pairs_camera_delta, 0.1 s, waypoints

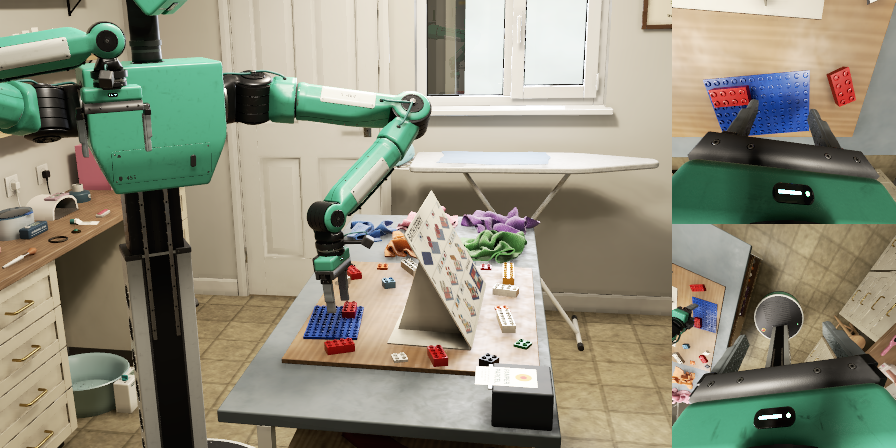R -435 -151 1538, 3 96 27, -92 13 -36, 110. L 5 185 1841, 13 96 23, -37 26 -89, 74. Base. Camera 1604, -3 -96 -27

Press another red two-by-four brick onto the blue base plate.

R: position x=+0 y=+0 z=+0 rotation rx=+0.0 ry=+0.0 rz=-0.1 | L: position x=-4 y=-3 z=-94 rotation rx=+3.1 ry=+16.8 rz=+9.5 | base forward=+0 left=+0 turn_left=-0.1
